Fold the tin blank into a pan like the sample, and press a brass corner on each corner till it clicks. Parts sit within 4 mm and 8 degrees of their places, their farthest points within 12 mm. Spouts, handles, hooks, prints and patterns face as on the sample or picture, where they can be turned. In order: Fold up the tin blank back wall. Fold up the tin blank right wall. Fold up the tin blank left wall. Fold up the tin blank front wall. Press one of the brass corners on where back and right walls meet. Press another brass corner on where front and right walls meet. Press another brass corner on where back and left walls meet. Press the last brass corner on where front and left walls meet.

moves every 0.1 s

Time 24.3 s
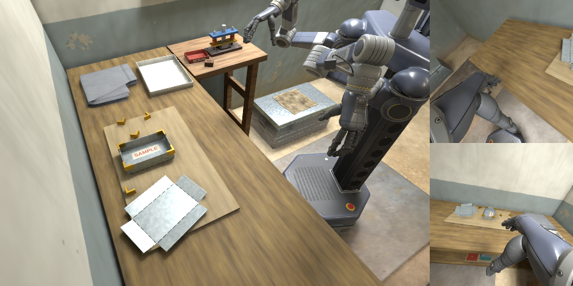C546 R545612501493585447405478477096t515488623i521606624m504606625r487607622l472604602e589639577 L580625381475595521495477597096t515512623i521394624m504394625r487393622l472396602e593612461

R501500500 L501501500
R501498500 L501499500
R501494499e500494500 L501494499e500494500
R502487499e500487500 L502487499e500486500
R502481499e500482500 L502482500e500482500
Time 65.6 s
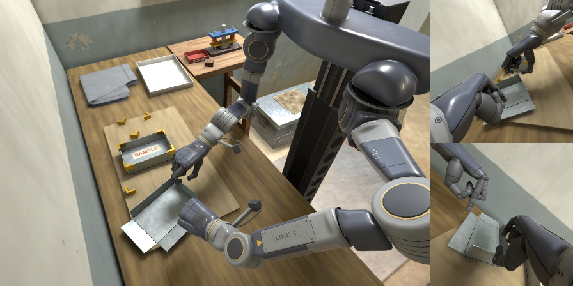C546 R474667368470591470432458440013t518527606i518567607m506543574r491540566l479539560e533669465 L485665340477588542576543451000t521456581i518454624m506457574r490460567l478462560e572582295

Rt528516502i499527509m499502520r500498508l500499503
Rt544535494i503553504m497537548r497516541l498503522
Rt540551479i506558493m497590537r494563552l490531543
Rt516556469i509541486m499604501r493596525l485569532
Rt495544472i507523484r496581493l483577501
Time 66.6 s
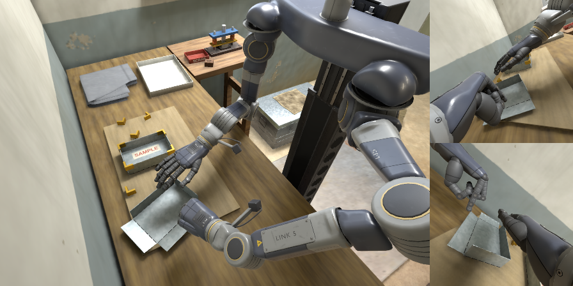C546 R474667368470591470432458440006t556592583i519612621m504615624r484616617l461612594e533669465 L485665340477588542576543451000t521456581i518454624m506457574r490460567l478462560e572582295

Rt470457500i498436504m502430453r506424455l515426476
Rt473466494i501466497m502474462r507463453l510453459
Rt482478493l506486468
Rt492492498i500498499m500499494r500499493l503499487
Rt496498497i500497499r500500494l501500495
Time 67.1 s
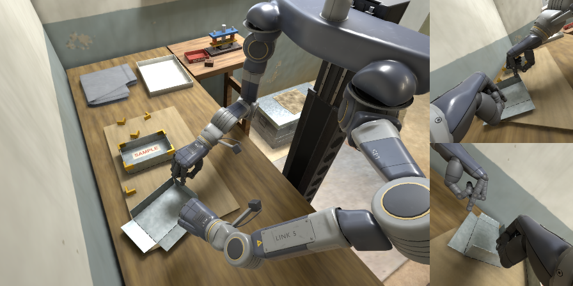C546 R475667368470591470432458440000t523545582i517549625m506544578r490540571l477538562e533669465 L485665340477588542576543451000t521456581i518454624m506457574r490460567l478462560e572582295

Lt500500504i499494502
Lt499503521i497477505
Rt499500499 Lt497523540i497463504
Rt499500499 Lt495546537i498456499
Lt496548520i500463495l501499499
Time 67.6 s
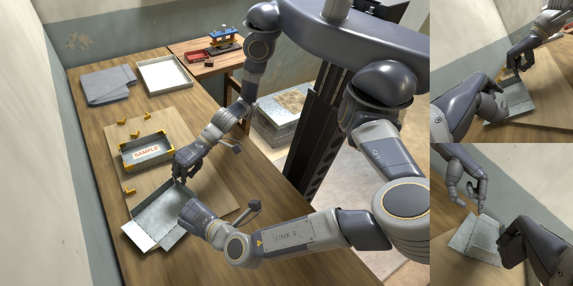C546 R474667368470591470432458440000t521544581i517547624m506544575r490540566l477539560e533669465 L485665340477588542576543451025t518477620i515418629m506457574r490460567l478462560e572582295

Lt498534503i501477495
hold
Lt500506499i500493498
hold
hold
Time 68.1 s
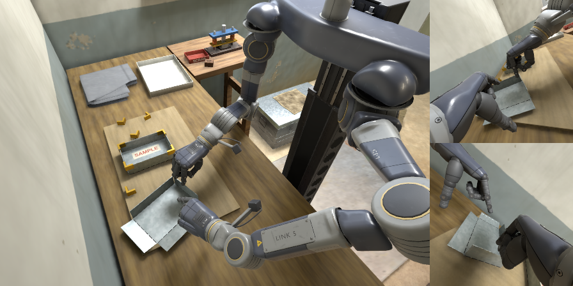C546 R474667368470591470432458440000t521544580i517547624m506544575r490540566l477539560e533669465 L485665340477588542576543451070t516511623i515396624m506457574r490460567l479461559e572582295

hold
hold
Le504507498
Le512517495
Le517524494
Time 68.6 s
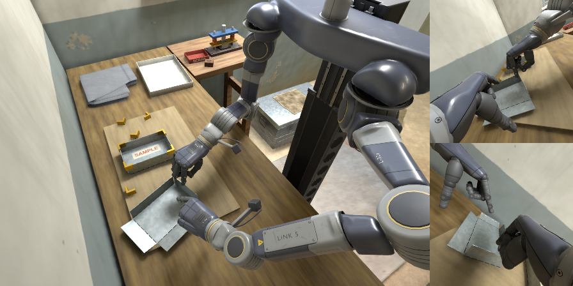C546 R474667368470591470432458440000t521544580i517547624m506544575r490540566l477539560e533668465 L485665340478588542576543451071t515512623i515395624m506457574r490460567l479461559e575585294

Le518526495
Le514525497
Re497500500 Le514526499
Le514528500
Le512529502
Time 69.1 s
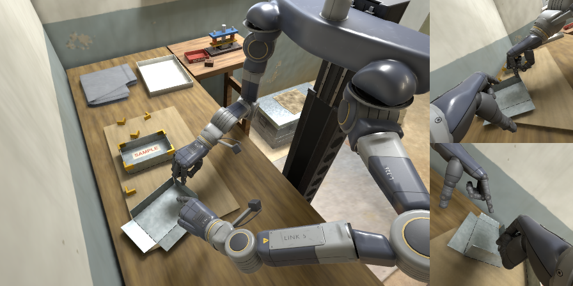C546 R474667368470591470432458440000t521544580i517547624m506544575r490540566l477539560e533668465 L485664340478588542576543451071t515512623i515395624m506457574r490460567l479461559e584600292

Re497500500 Le512529503
Le511531505
Le510532507
Le508532509
Le507534511
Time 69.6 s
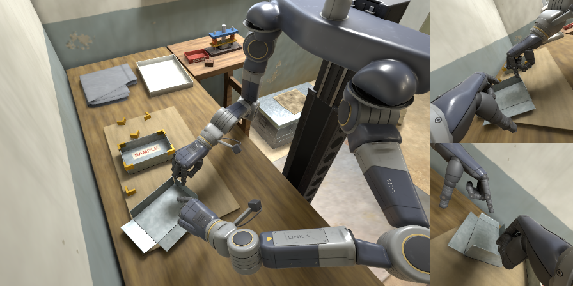C546 R475667368470591470432458440000t521544580i517547624m506544575r490540566l477539560e533668465 L485664340477588542576543451071t515512623i515395624m506457574r490460567l479461559e590617296

Le505535514
Le503536517
Le501537520
Le498536522
Le495534524
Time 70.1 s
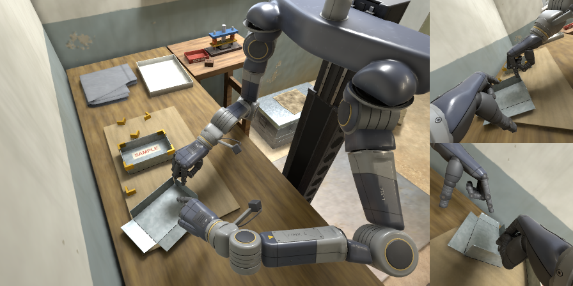C546 R474667368470591470432458440000t521544580i517547624m506544575r490540566l477539560e533668465 L485664340477588542576543451071t515512623i515395624m506457574r490460567l479461559e592637306

Le493533526
Le491527525
hold
hold
hold
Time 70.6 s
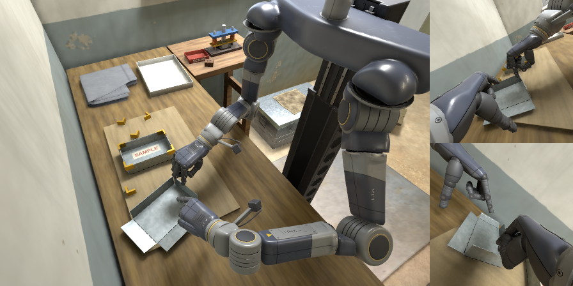C546 R474667368470591470432458440000t521544580i517547624m506544575r490540566l477539560e533668465 L485665340477588542576543451071t515512623i515395624m506457574r490460567l479461559e589647315

Le501495495
L500500501e505484484
Le506473475
Le505468474
Le503466476
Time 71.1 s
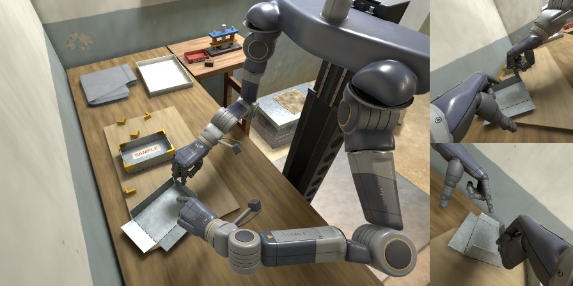C546 R474667368470591470432458440000t521544580i517547624m506544575r490540566l477539560e533668465 L485665340478588542576543451071t515512623i515395624m506457574r490460567l479461559e591637306

Le501465479
Le498465482
Le496466484
Le494468487
Le492468489
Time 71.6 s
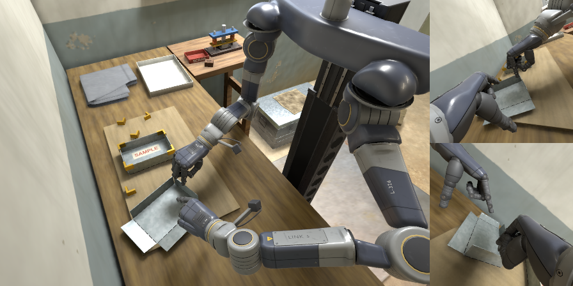C546 R474667368470591470432458440000t521544580i517547624m506544575r490540566l477539560e533668465 L485665340478588542576543451071t515512623i515395624m506457574r490460567l479461559e590618296

Le491468491
Le490469493
Le490471495
Le488474497
Le488473498
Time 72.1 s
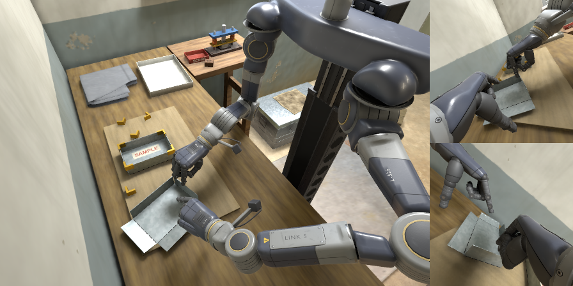C546 R475667368470591470432458440000t521544580i517547624m506544575r490540566l477539560e533668465 L485665340478588542576543451071t515512623i515395624m506457574r490460567l479461559e585601292

Le486474499
Re498500500 Le486476501
Le486478502
Le483476504
Le482478505
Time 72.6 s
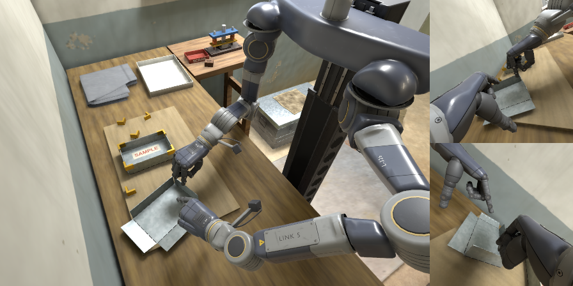C546 R475667368470591470432458440000t521544580i517547624m506544575r490540566l477539560e533668465 L485665340477588542576543451071t515512623i515395624m506457574r490460567l479461559e576587293

Lt500492501i500504501e486481505
L499500501500497502500t500485501i500511502
L498500500499494504500t500485498i500512501
L497500498498490506500t499488493i499513495
L495499497498487508500t500488486i500511490
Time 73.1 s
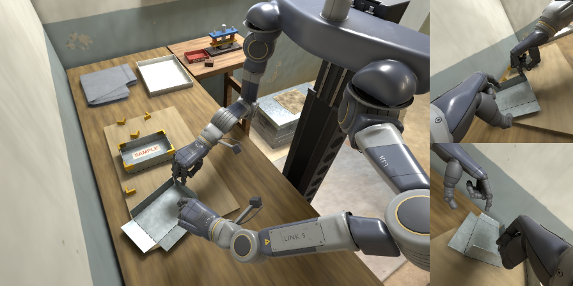C546 R475667368470591470432458440000t521544580i517547624m506544575r490540566l477539560e533668465 L483665339467587537578547459042t515492620i515412623m506457574r490460567l479461559e578587293

L494499497497486509500t501490485i501512483
R500501500 L493499497497485510500t501489489i501510487
R496502495499498499500 L493499497497485510500t500496495i501508493
R490503487498495498500 L493500497497485509500t500497498i500503498
R482504477497492496500 L491500496497485506500i500502499
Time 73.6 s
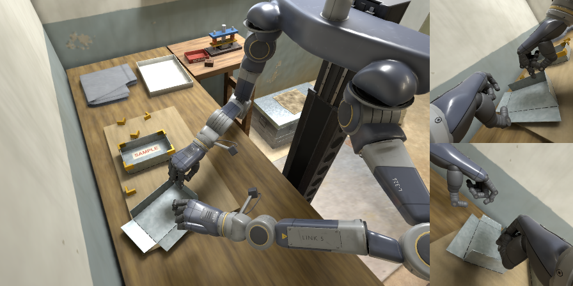C546 R472668364473591467434458437000t521544580i517547624m506544575r490540566l477539560e524667466 L478664336444581519578559478025t516481606i516426607m506457574r490460567l479461559e595612294

R475505468495489495500 L489500495497486502500t500493499i501506498m500500498r500499498l500500499
R472505463494487495500 L487502495498487495500t500499500i500502500m500499500r500500499l500501500
R472506463494487495500 L486503495498488490500t501494499i501507499m500500498r500499498l500500499e482506501
R475511468494489495500 L486503495498489487500t500502500i499498501m500500501r500500501l500500501e474496497
R480518475495492496500 L486503494499489486500e468490496
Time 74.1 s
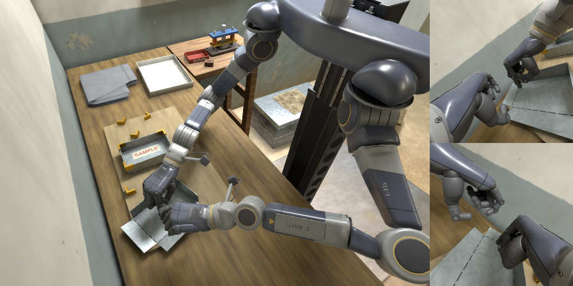C546 R458673344491589455445458428000t521544580i517547624m506544575r490540566l477539560e495655462 L471665332455589504589545496019t517477606i517430607m506457573r490460565l478461559e591622298

R488524485497495498500 L485503494499488486500t500503501i499496501e465486496
R495528494 L485503493498488486500
R500527500499499500500 L485503493498489486500
R501522501 L484503493499489486500
R500518501 L484503493499488486500
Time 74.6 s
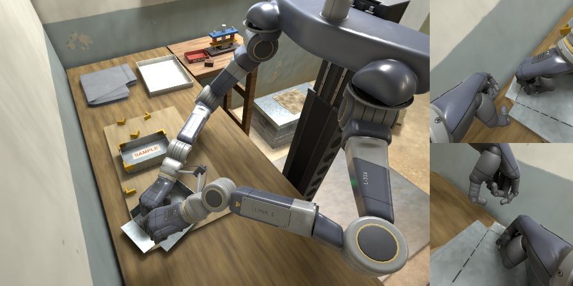C546 R455684341494587452447456427000t521544580i517546624m506544575r490540566l477539560e493654460 L463667327481598495597520516022t517479607i517427607m506456574r490460566l478461560e570613297

R501517502 L484504493498488486500
R501520502 L484505492498489486500
R500522501i500502501 L483505491499489486500
R500522500 L482505491499489486500
L482506491499489487500
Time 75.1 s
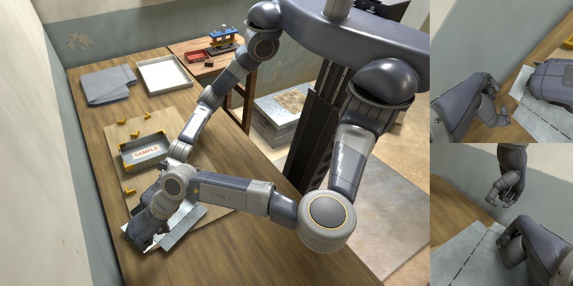C546 R456685341493586450448454428000t521544580i518548625m506544575r490540566l477539560e494654460 L456669323509599492593494537022t517479607i517427607m506456574r490460566l478461560e549606305

L484508492499490488500e469494522
Ri499501500 L487511493499492490500e473494521
L492515495499495494500e484502515
R500523500 L496519497499498497500
Ri500499500 L498517498
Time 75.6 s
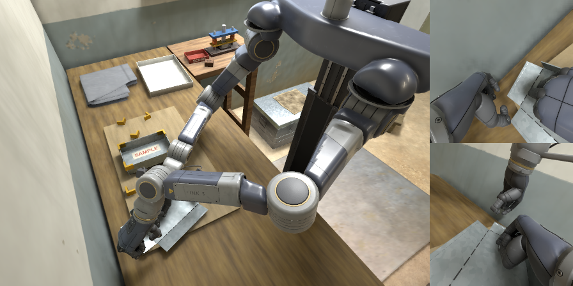C546 R456684341493586450448453429000t521544580i517548624m506544575r490540566l477539560e494655460 L452675321523597492587483546022t517479607i517427607m506456574r490460566l478461560e537606314

Ri499500500 L499512498500500500500
Ri500499500 L499507498
Ri500501500
L499502499
Ri499502501
